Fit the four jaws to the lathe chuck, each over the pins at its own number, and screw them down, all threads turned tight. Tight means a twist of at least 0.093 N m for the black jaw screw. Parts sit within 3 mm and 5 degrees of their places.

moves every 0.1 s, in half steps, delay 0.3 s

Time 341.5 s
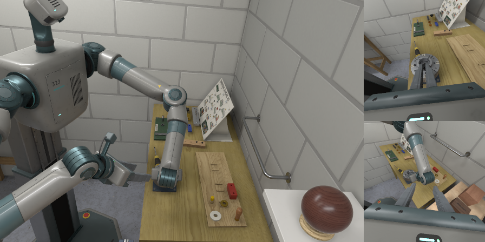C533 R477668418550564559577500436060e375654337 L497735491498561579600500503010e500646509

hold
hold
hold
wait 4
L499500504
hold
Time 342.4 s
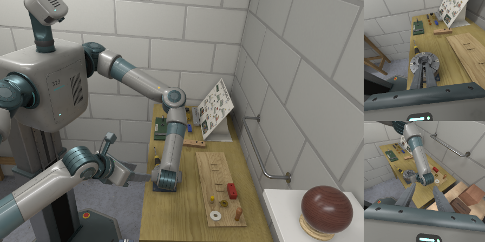C533 R477668418550564559577500436060e375654337 L497737491498562579600500503010e500647508

hold
L499498504
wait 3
L499502502
L499506502
L497510503
L497512503
L499512502
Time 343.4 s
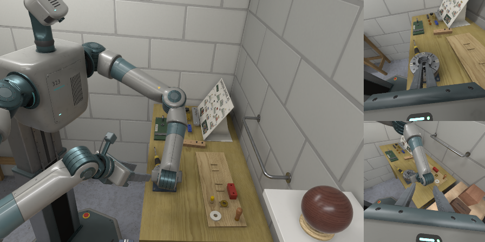C533 R477668418550564559577500436060e375654337 L497737491498562579600500503010e500647508

L499512502e492508488
L499512502e492506488
L497512503
L497510503
hold
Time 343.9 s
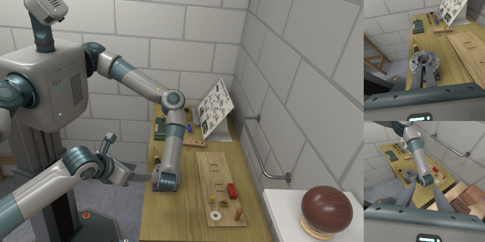C533 R477668418550564559577500436060e375654337 L497740491498561579600500503010e499649508

hold
hold
L500498503500498500511
L500494503
L499486502
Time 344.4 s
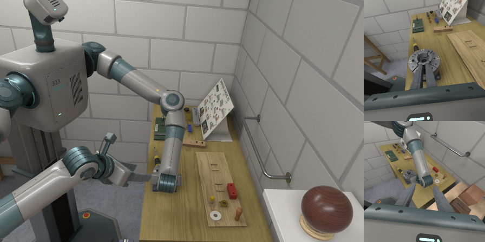C533 R477668418550564559577500436060e375654337 L497742491498562579600500503010e498650507

L497476503499502502500
L500460506495506506500
L510450513488512511515
L530446530479522522500
L548450551472530534500
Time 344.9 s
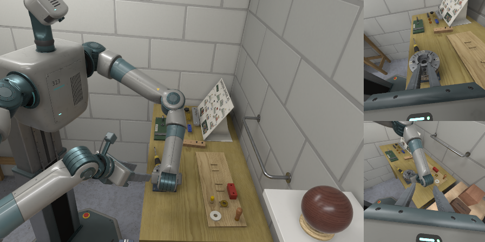C533 R477668418550564559577500436060e375654337 L497739491498562578600501503021e499649507

L567456572465538541500e549432638
L577464586461542543500e541434660
L582474595461544537500e528442662
L585482601462544533500
L586488606464546527500
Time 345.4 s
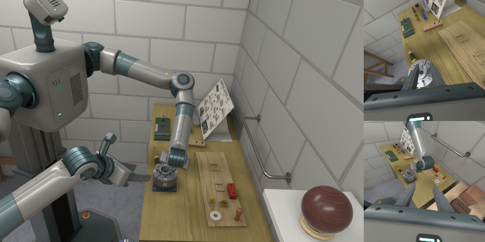C533 R477668418550564559577500436060e375654337 L507729500498576565596521479036e508636526

L585494611465548520500
L584500615467548511500e474478661
L580506620469548505500e465484651
L577512623473548498500e457486641
L573518624478550492500
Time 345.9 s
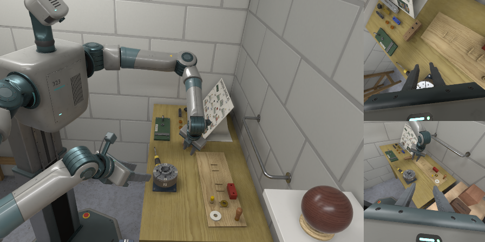C533 R477668418550564559577500436060e375654337 L527726523498591542575529440036e510625565

L567526625482548485500
L562530625484548479500
L555540627488546471500
L546546625493544465500
L534554615497540461500
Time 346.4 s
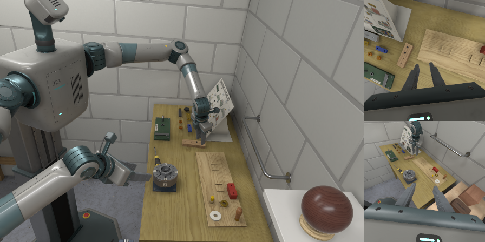C533 R477668418550564559577500436060e375654337 L544730551514597522547513413036e500623598

L523558603499536460500
L513558581503532463500
L505556559503526469500
L499548533502520476500
L497540516500516484500
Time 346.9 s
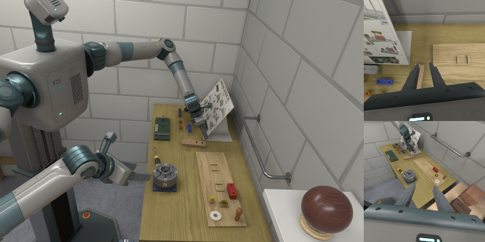C533 R477668418550564559577500436060e375654337 L553742577544589509519500402036e483629623

L498524506
L497512503501504496500e506506492
hold
L498500499
hold
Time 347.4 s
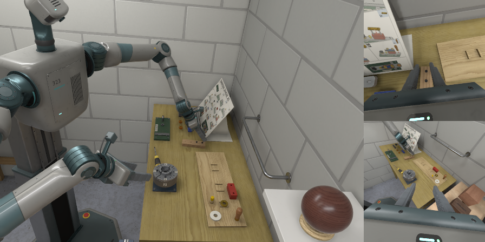C533 R477668418550564559577500436060e375654337 L554751583557582503505500400036e476635628

hold
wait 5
L495496496
hold
hold
L498498499
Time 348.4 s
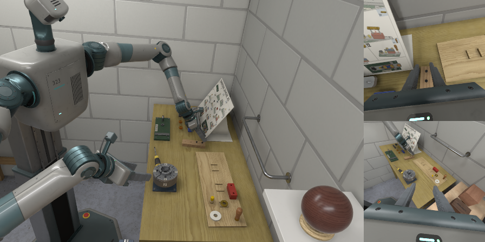C533 R477668418550564559577500436060e375654337 L554752583557582503505500400036e477635627

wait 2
L498502499500500500485
L498506499
L497514497
L497518497
L497520497499500502500
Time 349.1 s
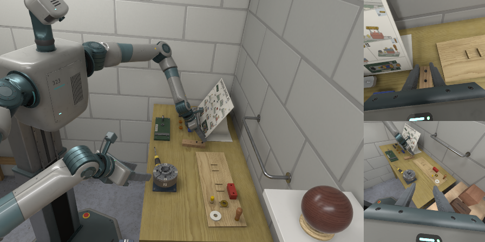C533 R477668418550564559577500436060e375654337 L554752583557582503505500400022e477635627

L498520499
L498516499
L497510500
hold
hold
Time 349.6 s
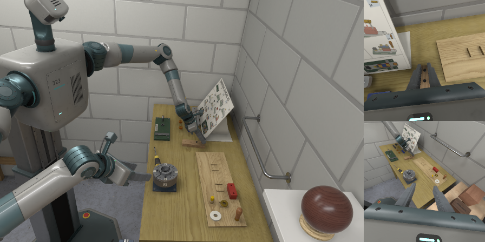C533 R477668418550564559577500436060e375654337 L554757582557582503505500400021e479638625

hold
L498498499501500498480
hold
hold
hold
hold
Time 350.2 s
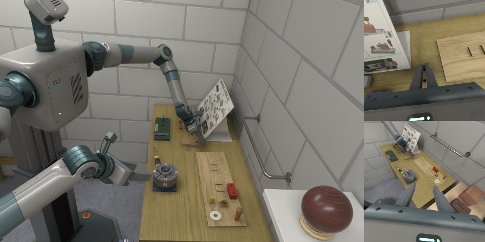C533 R477668418550564559577500436060e375654337 L554758582557582503505500400010e479639625

hold
L499486502
L497470500
L494448492
L487432476
L475422443499502502500
L461420410
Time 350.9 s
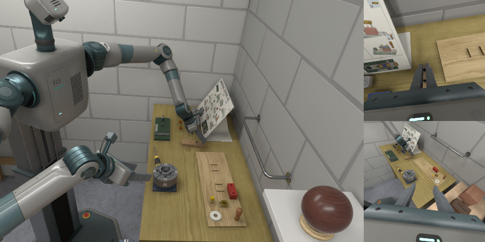C533 R477668418550564559577500436060e375654337 L554755582557582503505500400009e478638625

L453426379e532484472
L449434365e550492450
L448444357e561502434
L444454356e567508420
L439462355e571514406
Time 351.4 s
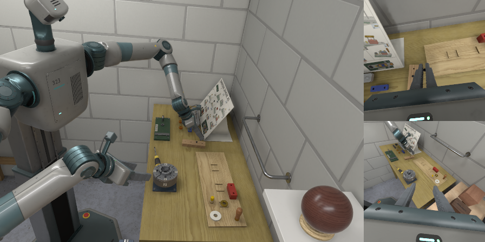C533 R477668418550564559577500436060e375654337 L547738565557582502504500400009e478632626

L435470356500502500500e573514394
L430478357
L423486359
L416498367
L413510380
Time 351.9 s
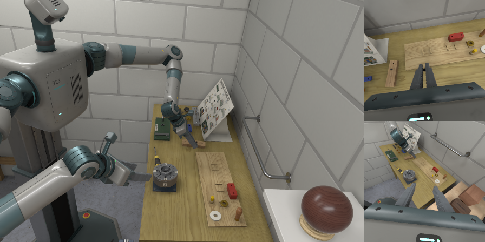C533 R477668418550564559577500436060e375654337 L534729532557582502504500400009e493633609

L416522401500502500500
L427532425
L448538453e507544430
L470538477
L487528494
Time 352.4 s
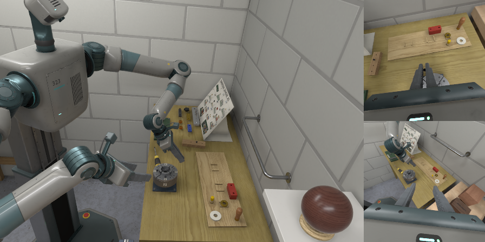C533 R477668418550564559577500436060e375654337 L515731505557582502503500400009e505643580

L494516500
hold
hold
hold
hold
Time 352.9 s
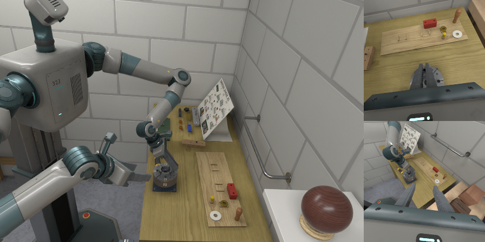C533 R477668418550564559577500436060e375654337 L510737500557582501503500400009e505650570

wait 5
L499500504
hold
hold
hold
hold
L499502502501500498500
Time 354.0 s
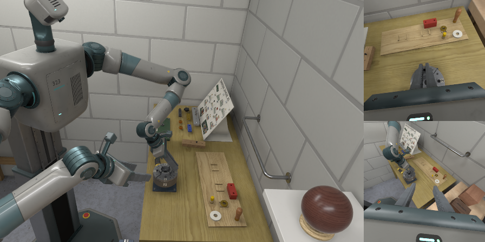C533 R477668418550564559577500436060e375654337 L510738500557582501503500400009e505651571

L499508502
L499512502
L499512502
L499510502
L499508502
L499508502
L499498502
